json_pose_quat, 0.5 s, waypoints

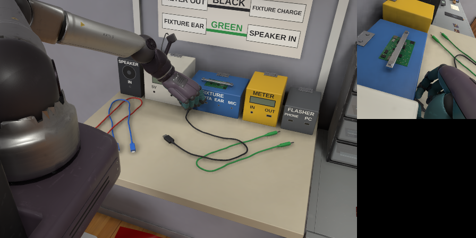R 640 -93 24, 37 -5 -93, -22 -97 -3, 2, tips 16 34 106, 19 58 109, 6 45 63, -11 42 57, -22 42 51. Base. Camera -256 -306 579, 80 23 -55, 28 -96 1
{"arm": {"position": [0.640, -0.093, 0.024], "rotation": [0.005, 0.975, -0.113, 0.189], "gripper": 0.002, "thumb": [0.016, 0.034, 0.106], "index": [0.019, 0.058, 0.109], "middle": [0.006, 0.045, 0.063], "ring": [-0.011, 0.042, 0.057], "little": [-0.022, 0.042, 0.051]}, "base": [0.000, 0.000, 0.000]}

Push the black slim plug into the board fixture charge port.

{"arm": {"position": [0.639, -0.093, 0.023], "rotation": [0.006, 0.975, -0.113, 0.189], "gripper": 0.003, "thumb": [0.016, 0.032, 0.106], "index": [0.018, 0.059, 0.109], "middle": [0.006, 0.045, 0.064], "ring": [-0.010, 0.043, 0.057]}}
